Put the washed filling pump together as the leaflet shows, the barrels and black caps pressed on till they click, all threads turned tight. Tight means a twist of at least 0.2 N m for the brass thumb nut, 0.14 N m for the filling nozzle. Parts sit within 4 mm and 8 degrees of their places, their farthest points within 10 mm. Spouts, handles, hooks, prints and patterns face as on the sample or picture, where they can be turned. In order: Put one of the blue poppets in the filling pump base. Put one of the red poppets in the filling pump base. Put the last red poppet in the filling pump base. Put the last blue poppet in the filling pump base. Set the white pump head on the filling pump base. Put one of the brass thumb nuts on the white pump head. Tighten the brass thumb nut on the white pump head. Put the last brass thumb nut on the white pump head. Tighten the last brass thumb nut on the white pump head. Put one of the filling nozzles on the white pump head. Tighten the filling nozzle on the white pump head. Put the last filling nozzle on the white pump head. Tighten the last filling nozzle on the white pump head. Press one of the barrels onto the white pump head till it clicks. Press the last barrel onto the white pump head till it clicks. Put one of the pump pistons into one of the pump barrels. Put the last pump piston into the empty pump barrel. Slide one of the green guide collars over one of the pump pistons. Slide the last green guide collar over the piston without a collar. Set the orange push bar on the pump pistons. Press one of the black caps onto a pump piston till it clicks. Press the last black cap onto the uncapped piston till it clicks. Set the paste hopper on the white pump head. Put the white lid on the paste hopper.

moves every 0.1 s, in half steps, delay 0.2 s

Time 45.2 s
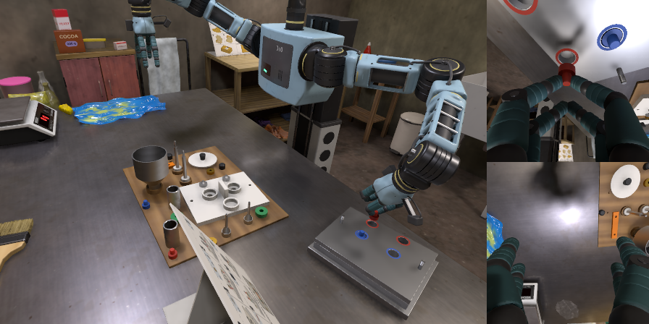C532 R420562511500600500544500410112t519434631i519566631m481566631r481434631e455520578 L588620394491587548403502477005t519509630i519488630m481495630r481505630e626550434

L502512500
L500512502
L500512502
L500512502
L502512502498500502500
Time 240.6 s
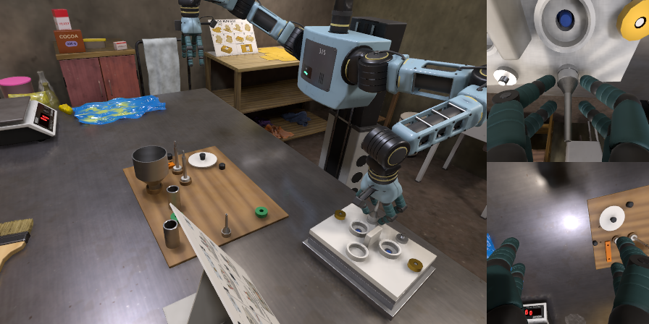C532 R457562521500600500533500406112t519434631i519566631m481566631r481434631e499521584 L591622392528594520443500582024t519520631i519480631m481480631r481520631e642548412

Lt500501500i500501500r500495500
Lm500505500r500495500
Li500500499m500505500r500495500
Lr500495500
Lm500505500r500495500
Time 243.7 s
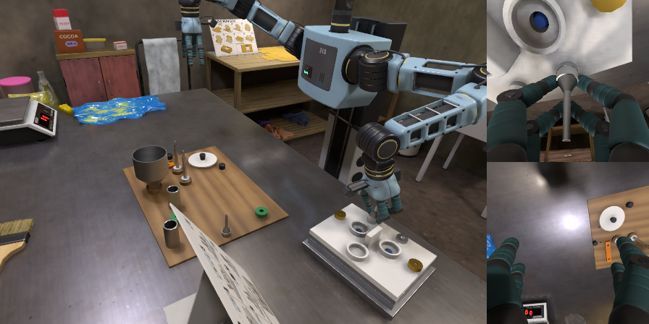C532 R457562521500600500534500406112t519434631i519566631m481566631r481434631e499521584 L593622391534594506483500599017t520516629i519483630m481495630r481504630e642546411

L498500502500496500500
hold
Lt500480489i500527479m500540465r500460464
Lt500480488
hold
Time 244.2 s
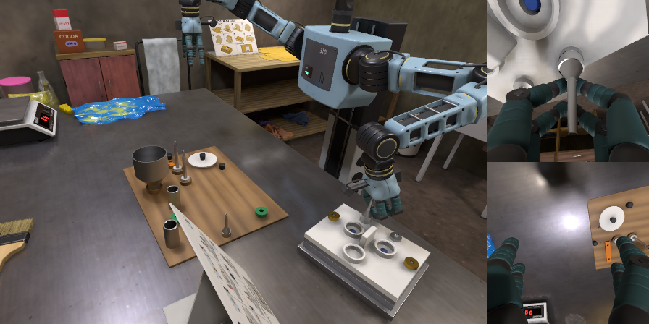C532 R457562521500600500533500406112t519434631i519566631m481566631r481434631e499521584 L592623390535594505486500599000t519507626i519498624m481495630r481504630e642546411

Lt500482490i500525482m500538469r500462468
L502498502500496500500t500494497i500510494m500521486r500480485
L500498502500494500500t500510503i500489504m500494499r500507499
Lt500517504i500479506m500481501r500520501
hold
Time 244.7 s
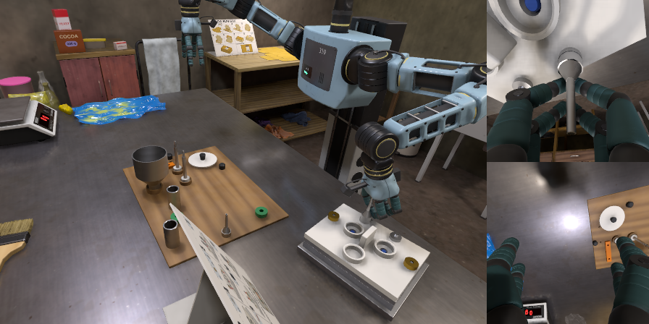C532 R457562521500600500533500406112t519434631i519566631m481566631r481434631e499521584 L592623390534594505484500599000t519509627i519496626m481494629r481506629e642546412

Lt500509502
hold
hold
Lt500498499i500504499m500503499r500496499
L500500502t500492498i500514496m500513497r500486496
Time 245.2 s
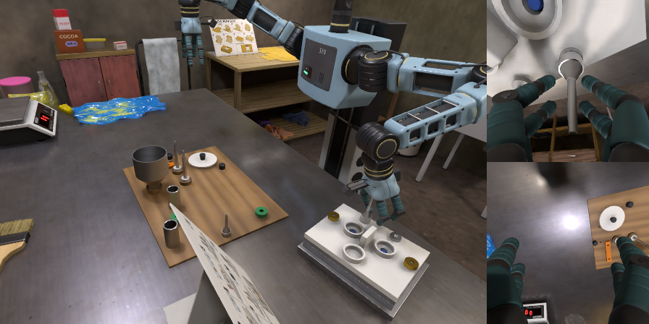C532 R457562521500600500533500406112t519434631i519566631m481566631r481434631e499521584 L592623391534594506483500598031t519524631i519477631m481476631r481524631e642546412

Lt500497500i500506499m500505499r500494499
Lt500490497i500515495m500515495r500485495
Lt500502501i500494502m500495502r500506502
hold
L500498502t500506502
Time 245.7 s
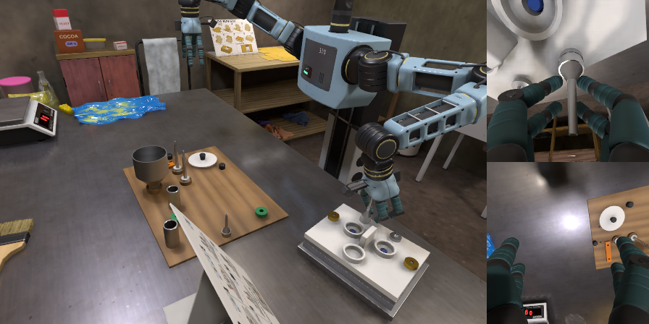C532 R457562521500600500533500406112t519434631i519566631m481566631r481434631e499521584 L592623390534594506483500598011t519515629i519489628m481488628r481512628e642546411

L500496502
L500478502
L502460502500498500500
L503452504500488500500
L501454506500478500500
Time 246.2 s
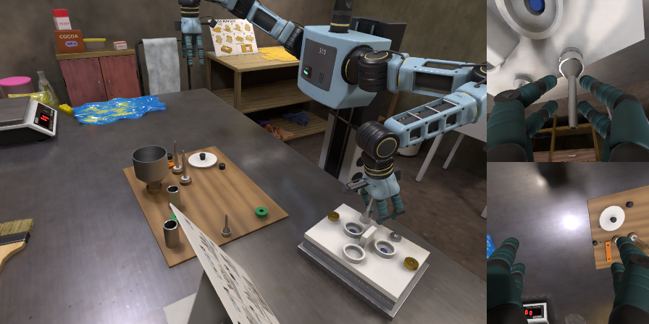C532 R457562521500600500533500406112t519434631i519566631m481566631r481434631e499521584 L592619390534594506482500598026t519521631i519479631m481479631r481521631e643546412

L499456506500468500500
L499456506500462500500e502510502
L497454506500458500500e502506502
L497454506500458500500t500504500i500496500m500496500r500504500e498496500
L493454507500458500500e498484500
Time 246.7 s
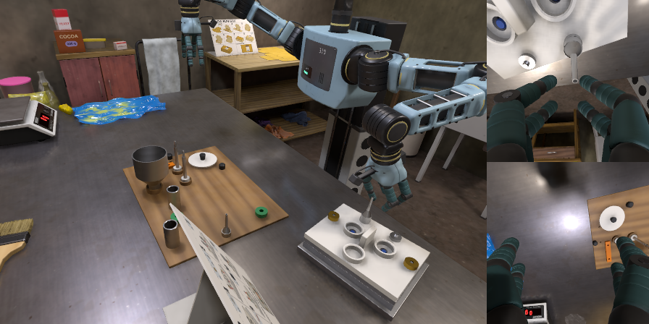C532 R457562521500600500533500406112t519434631i519566631m481566631r481434631e499521584 L592610391531594514460500592026t519521631i519479631m481479631r481521631e644546413

L489456506500458500500i500496500e492476497
L482462504500458500500e487476494
L478470505500458500500e487478494
L478486505500460500500
L481500507500460500500
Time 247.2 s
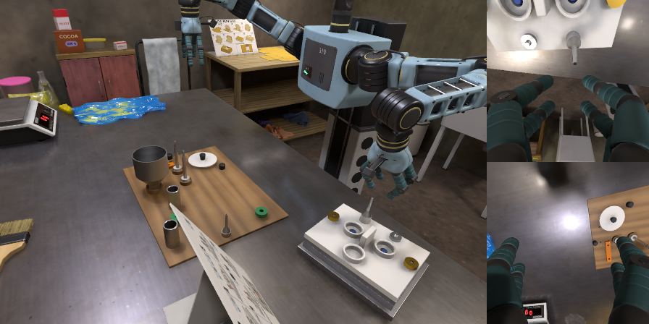C532 R457562521500600500533500406112t519434631i519566631m481566631r481434631e499521584 L588600392525594524430500572034t519525631i519475631m481475631r481525631e643542413

L487512506500464500500
L493518505500472500500
L499514504500484500500
hold
L500500502
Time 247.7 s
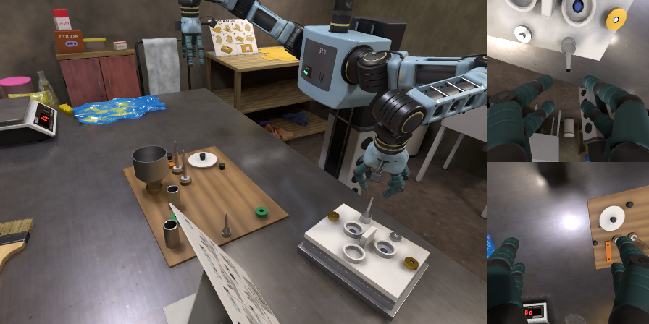C532 R457562521500600500533500406112t519434631i519566631m481566631r481434631e499521584 L585603393519594529416500555034t519525631i519475631m481475631r481525631e642541412

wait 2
L502516502
L502534502
L500548502
L500552502
L500554502
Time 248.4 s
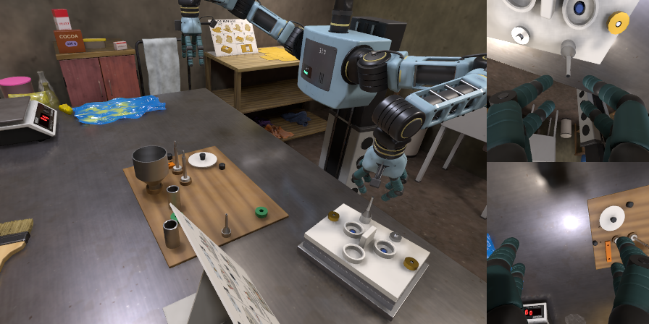C532 R457562521500600500533500406112t519434631i519566631m481566631r481434631e499521584 L585607393519594529416500555034t519525631i519475631m481475631r481525631e641541412

L503554504
L502552502
L503546504
L502532502
L500514502
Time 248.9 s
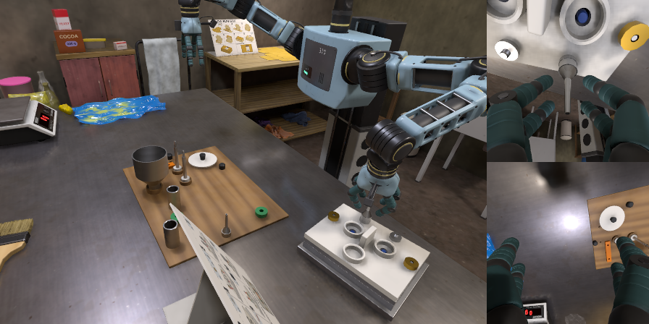C532 R457562521500600500533500406112t519434631i519566631m481566631r481434631e499521584 L585619393519594529416500555034t519525631i519475631m481475631r481525631e639542410

hold
Lt500496500i500504500m500504500r500496500
Lt500493498i500512497m500512497r500488497
Lt500497500i500504500m500503500r500497500
Lt500491498i500514496m500514496r500487496
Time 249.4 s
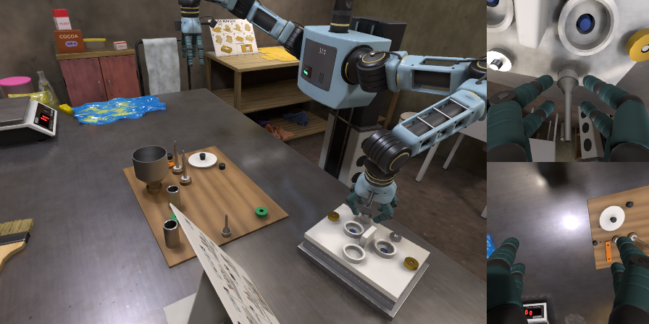C532 R457562521500600500533500406112t519434631i519566631m481566631r481434631e499521584 L585622393519594529416500555027t519522630i519479631m481479631r481521631e638542409

Lt500501501i500498501m500497501r500503501
hold
Li500497501
hold
hold
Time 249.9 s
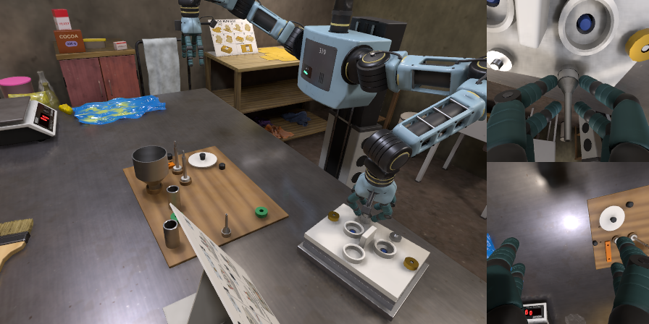C532 R457562521500600500533500406112t519434631i519566631m481566631r481434631e499521584 L585622393519594529416500555025t519521631i519479631m481481631r481519630e638542409

L502498502500510500500
L502498502500522500500
L504498501500532502500
L504498501500534500500
L504498499500536500500e497508496
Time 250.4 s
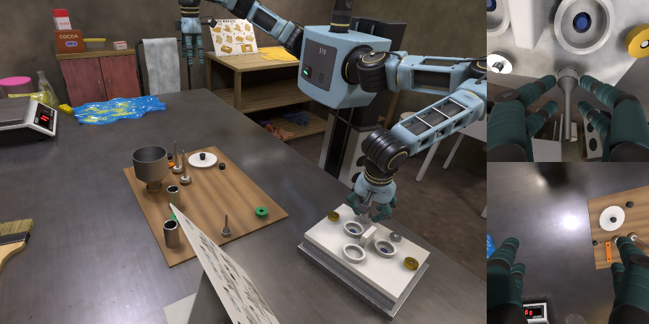C532 R457562521500600500533500406112t519434631i519566631m481566631r481434631e499521584 L585622393522594526424500565026t519521631i519479631m481479631r481521631e638542409

L504498499500532500500
L502500500500522500500
hold
L500500502498504500500
Lt500495500i500506499m500505500r500496500
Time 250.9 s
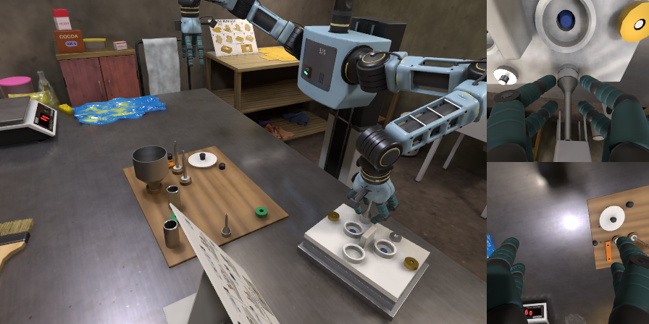C532 R457562521500600500533500406112t519434631i519566631m481566631r481434631e499521584 L586622392527594522437500578026t519521631i519479631m481479631r481521631e637543408

hold
Lt500495500i500506500m500505500r500496500
Lt500501500i500500499m500505500r500496500
Li500500499m500505500r500496500
Li500500499m500505500r500496500
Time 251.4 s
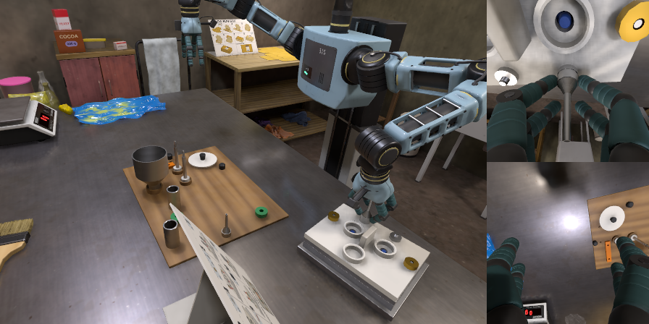C532 R457562521500600500533500406112t519434631i519566631m481566631r481434631e499521584 L586622392527594521437500578023t519519631i519480631m481485631r481516631e637543408

Lm500505500r500496500
Lm500505500r500496500
Lm500505500r500496500
Lm500505500r500496500
Lm500504500r500496500
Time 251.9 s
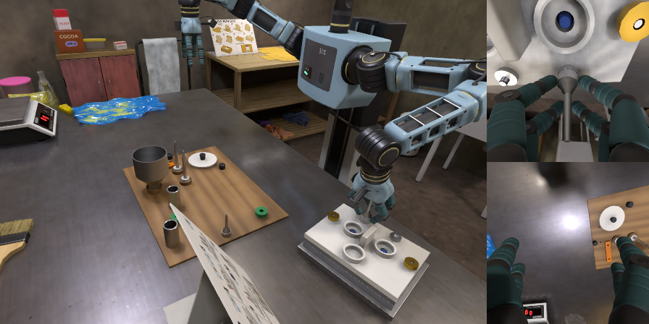C532 R457562521500600500533500406112t519434631i519566631m481566631r481434631e499521584 L586622392527594521437500578024t519520631i519480631m481493631r481510631e637543408

Lr500496500
Lr500496500
Lt500493498i500510497m500510495r500491496
Lt500480492i500528487m500527482r500474484
Lt500471484i500541473m500539466r500462468
L502496502500502500500t500470482i500543469m500541462r500460464
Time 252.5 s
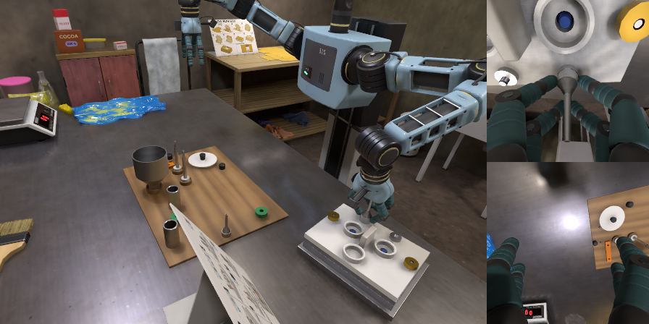C532 R457562521500600500533500406112t519434631i519566631m481566631r481434631e499521584 L586622392527594521437500578019t519517630i519482630m481496630r481506630e637543408

L502496502500516500500i500543469m500540463
L504496499500530500500r500461465
L504496497500540500500t499471484
L504496497500544500500
L503496495500546500500
L503498504500494500500
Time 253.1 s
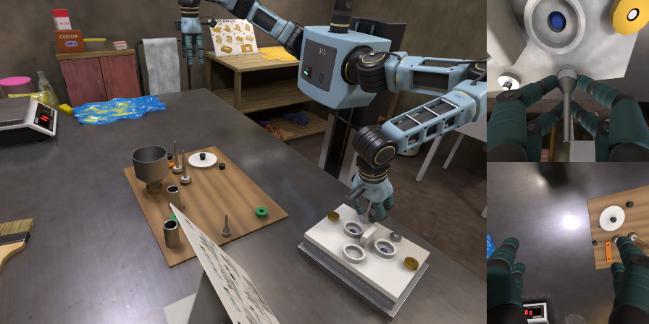C532 R457562521500600500533500406112t519434631i519566631m481566631r481434631e499521584 L586622392530594516452500588018t520516630i519482630m481496630r481506630e637543408

hold
hold
hold
hold
L503498504500500500500
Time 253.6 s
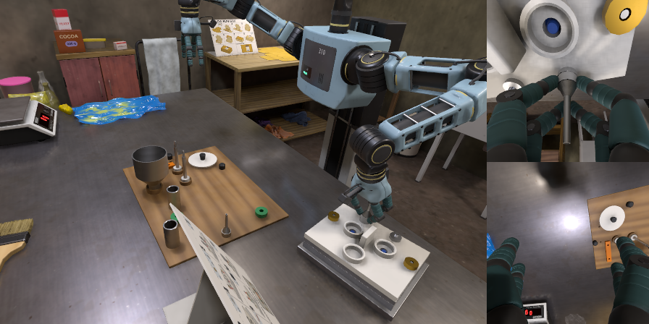C532 R457562521500600500533500406112t519434631i519566631m481566631r481434631e499521584 L586623391530594516453500588017t518516630i519483630m481496630r481506630e636543408

hold
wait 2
L500498502500500500500
hold
Lm500539463r500462465
L503498504m500538463r500463465
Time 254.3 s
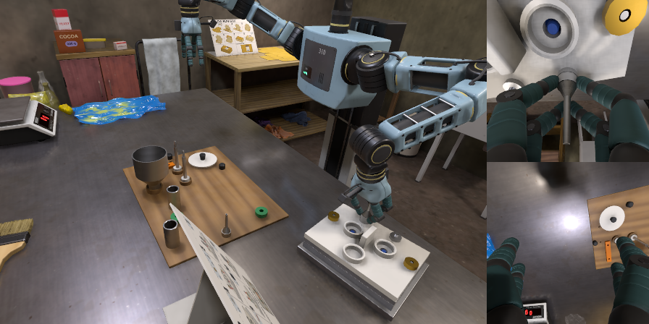C532 R457562521500600500534500406112t519434631i519566631m481566631r481434631e499521584 L585623391530594515454500589016t518516630i519483630m481496630r481506630e636543408

Lt501473485i500541471m500537466r500464468
L505498503500496500500t500486495i500523490m500519487r500482488
L507498505500492500500t499500500i500499500m500496500r500504500
L507498507500492500500t499502500i500498500m500493500r500506500
Lt500504500i500496500m500491501r500508501
Lt500505500i500495500m500486501r500514501
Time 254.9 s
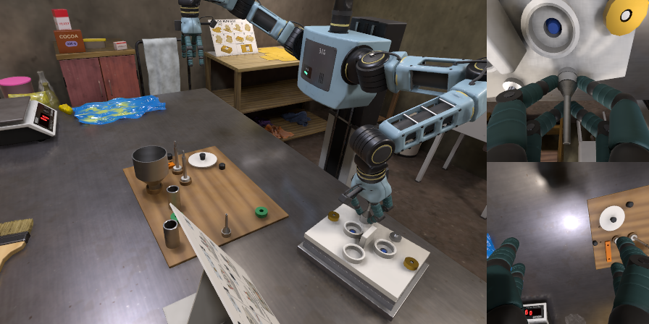C532 R457562521500600500533500406112t519434631i519566631m481566631r481434631e499521584 L586622391530594516452500587020t518518630i519481631m481494630r481508630e636543408

Lt501507501i500495500m500486501
L500498502t501503500i500498500
Lt501498500i500502500m500495500
L500498502500494500500t500497500
L503498504500488500500
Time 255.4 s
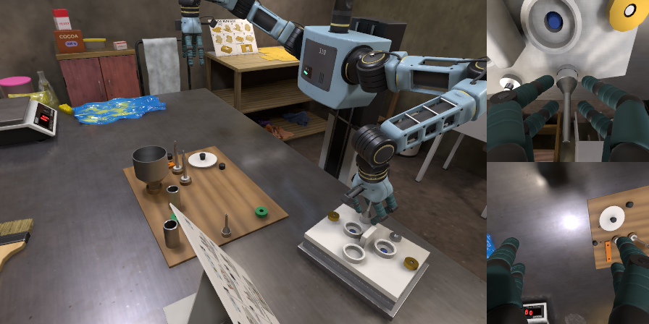C532 R457562521500600500533500406112t519434631i519566631m481566631r481434631e499521584 L586622392530594517450500587031t519523630i519476631m481478631r481522631e637543408

L503498504500478500500r500499500
L501498506500470500500m500501500
L499498506500466500500
L499498504500464500500
L499498504500464500500
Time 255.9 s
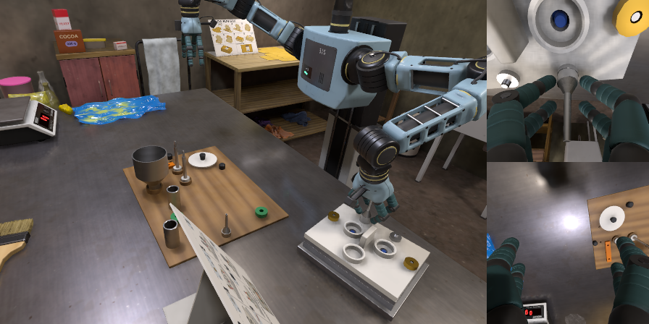C532 R457562521500600500533500406112t519434631i519566631m481566631r481434631e499521584 L586622392527594521439500579027t519521631i519478631m481478631r481522631e637542408

L499498504500462500500
L499498504500466500500
L499496504500472500500
L501498504500480500500
L501498504
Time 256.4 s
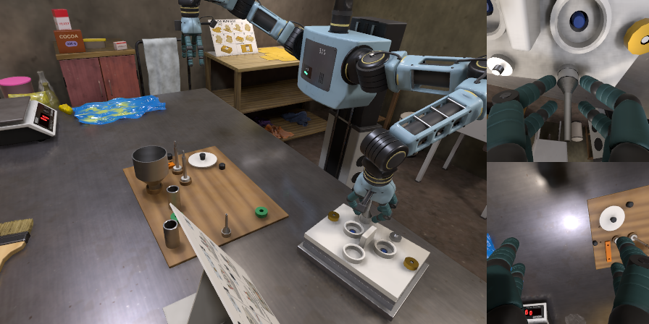C532 R457562521500600500533500406112t519434631i519566631m481566631r481434631e499521584 L585622393520594528418500558027t519521631i519478631m481478631r481522631e638542409

hold
L500498502
hold
hold
L502498502500508500500
L502498502500520500500
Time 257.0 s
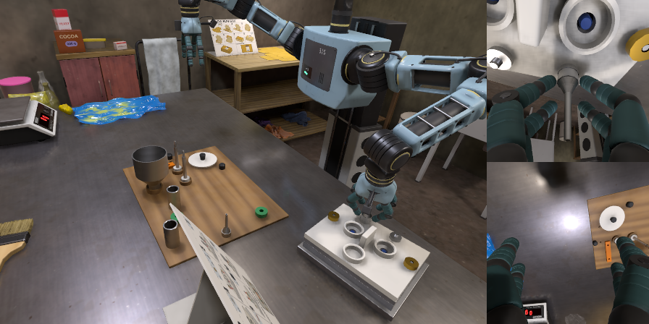C532 R457562521500600500533500406112t519434631i519566631m481566631r481434631e499521584 L585622393519594529416500554027t519521631i519478631m481478631r481522631e638542409

L504498499500530500500
L504498499500534500500
L504498499500534500500e497508496
L504498499500534500500
L504500501500528500500
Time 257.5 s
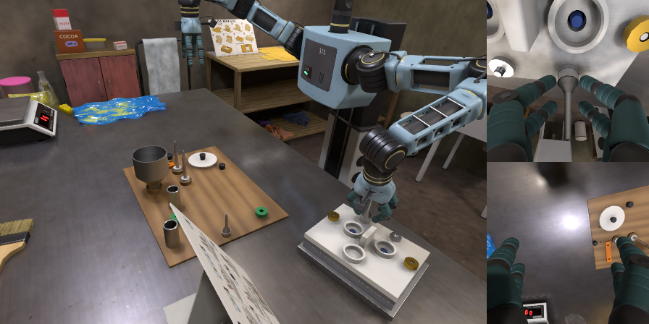C532 R457562521500600500533500406112t519434631i519566631m481566631r481434631e499521584 L586622392524594525428500570027t519521631i519478631m481478631r481522631e637542409

L502500502
hold
L500498502m500501500
Lt500496500i500504500m500504500r500496500
Lm500504500
Lt500496500m500504500r500496500
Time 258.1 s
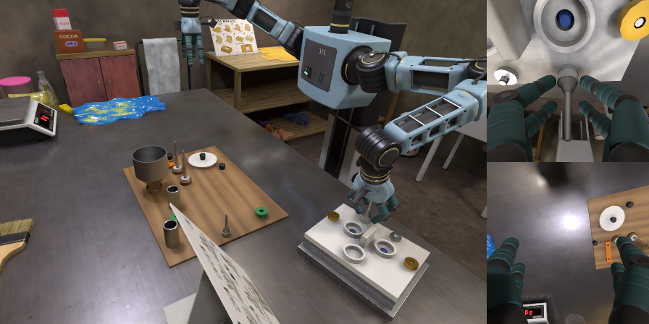C532 R457562521500600500533500406112t519434631i519566631m481566631r481434631e499521584 L586622392527594522437500578025t519520631i519479631m481480631r481521631e637543408

Lt500501500i500499500m500504500r500496500
Lm500504500r500496500
Lm500504500r500496500
Lm500504500r500496500
Lm500504500r500496500
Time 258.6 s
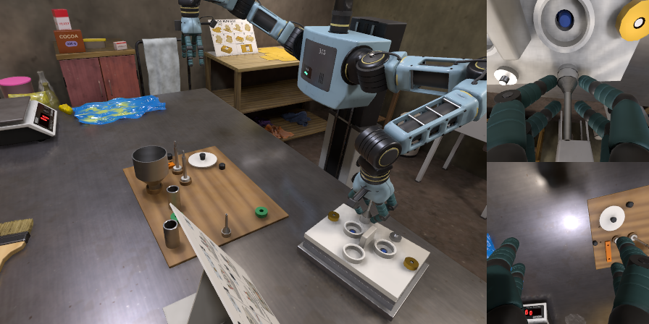C532 R457562521500600500533500406112t519434631i519566631m481566631r481434631e499521584 L586622392527594522437500578024t519520631i519480631m481485631r481515631e637543408

Lm500504500r500496500
Lm500504500r500496500
Lm500504500r500496500
Lm500504500r500496500
Lm500499500r500496500
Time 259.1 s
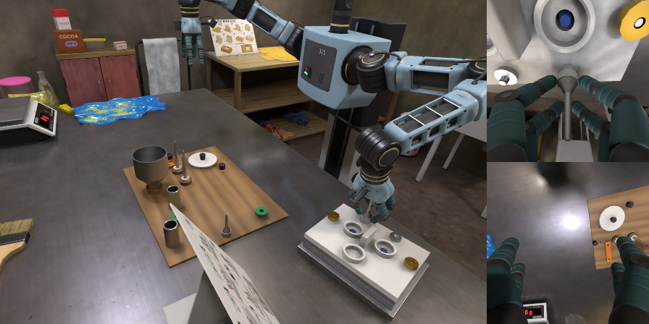C532 R457562521500600500533500406112t519434631i519566631m481566631r481434631e499521584 L586622392527594522437500578024t519520631i519480631m481491631r481509631e637543408

Lr500496500
Lt500487496i500519493m500518491r500483491
Lt500496500i500504500m500505500r500498500
Lt500502501i500498501
Lt500490496i500516494m500515492r500485492
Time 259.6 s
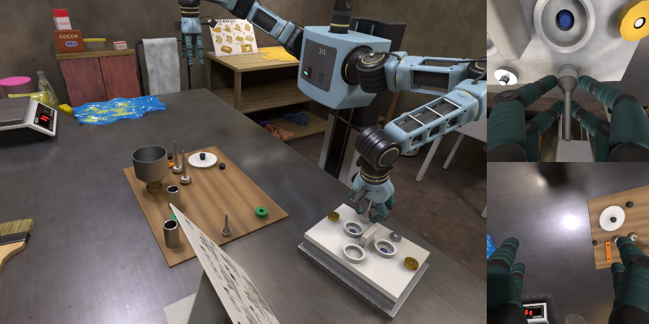C532 R457562521500600500533500406112t519434631i519566631m481566631r481434631e499521584 L586622392527594522437500578020t519518630i519482630m481493630r481504630e637543408

Lt500477489i500534482m500531478r500468477
Lt500469482i500544468m500540463r500459462
L502498502500510500500i500543469m500539464r500460463
L504498499500524502500r500460464
L504498497500538502500
L504498497498544500500
